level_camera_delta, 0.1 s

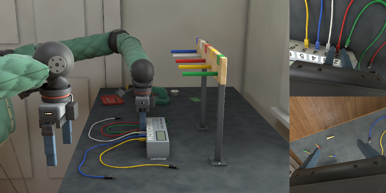R -201 355 786, 0 100 0, 8 0 100, 110. L -11 482 1270, 0 100 0, -1 0 100, 20. Camera 528, 0 28 96, 100 1 0

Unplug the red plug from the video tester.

R500500500500500500500 L499509500500500500500
